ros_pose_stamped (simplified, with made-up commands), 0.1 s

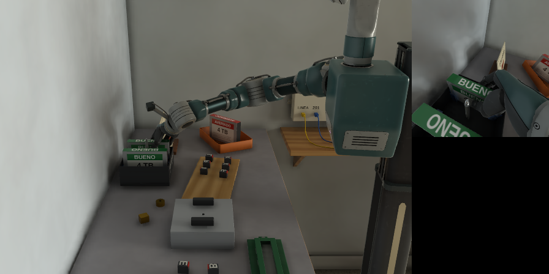R 665 -221 80, 48 9 -87, 21 -98 1, 19, tips 18 28 124, 23 63 125, 5 62 124, -13 60 121, -28 59 109. Base. Camera 273 1168 690, 13 -92 -37, -99 -14 -1
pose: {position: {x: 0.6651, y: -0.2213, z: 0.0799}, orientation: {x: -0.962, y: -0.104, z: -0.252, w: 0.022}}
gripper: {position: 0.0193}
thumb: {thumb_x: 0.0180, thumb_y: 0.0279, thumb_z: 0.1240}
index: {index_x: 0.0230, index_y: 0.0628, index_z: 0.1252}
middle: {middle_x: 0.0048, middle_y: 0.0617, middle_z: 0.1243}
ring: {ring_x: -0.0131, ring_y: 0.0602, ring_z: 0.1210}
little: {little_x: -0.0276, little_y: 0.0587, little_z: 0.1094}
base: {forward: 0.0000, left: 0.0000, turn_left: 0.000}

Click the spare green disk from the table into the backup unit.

pose: {position: {x: 0.6639, y: -0.2200, z: 0.0647}, orientation: {x: -0.965, y: -0.104, z: -0.241, w: 0.024}}
gripper: {position: 0.0046}
thumb: {thumb_x: 0.0205, thumb_y: 0.0680, thumb_z: 0.1050}
index: {index_x: 0.0203, index_y: 0.0412, index_z: 0.1165}
middle: {middle_x: 0.0049, middle_y: 0.0512, middle_z: 0.1204}
ring: {ring_x: -0.0127, ring_y: 0.0553, ring_z: 0.1196}
little: {little_x: -0.0276, little_y: 0.0575, little_z: 0.1091}
base: {forward: 0.0001, left: 0.0000, turn_left: 0.000}
